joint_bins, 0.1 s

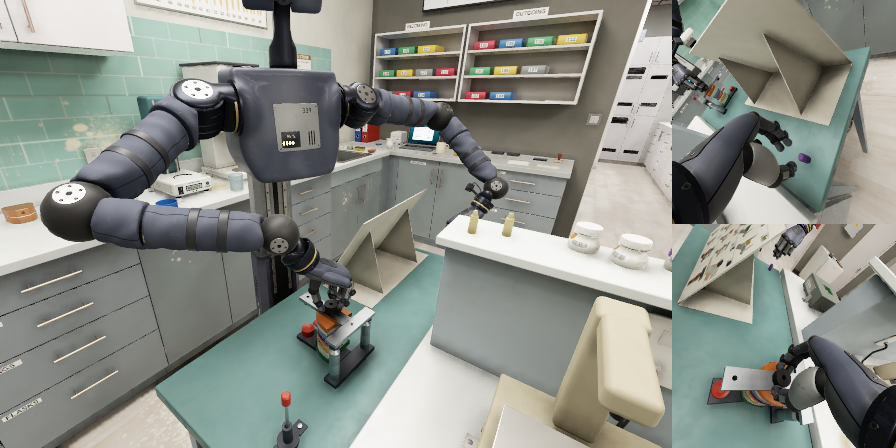R joints 53 48 -84 115 69 -45 -17, 394 -78 135, 0 0 -100, 18 98 0, 22, tips 15 28 124, 24 65 125, 6 66 125, -10 42 56, -22 41 51. L joints 40 84 -81 81 128 -70 -132, 291 495 86, 0 0 -100, 33 95 0, 23, tips 15 -28 124, 24 -66 126, 6 -66 125, -10 -40 66, -21 -39 59. Torso joints 904. Base. Camera 867 -377 566, -77 51 -39, 55 84 1

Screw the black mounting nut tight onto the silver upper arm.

107 124 146 138 87 111 176 20 128 128 128 128 128 128 128 128 128 128 128 128 128 128 128 128 128 128 128 128 128 128 62 128 128 128 128 128 128 128 128 128 128 128 128 128 128 128 127 128 128 128
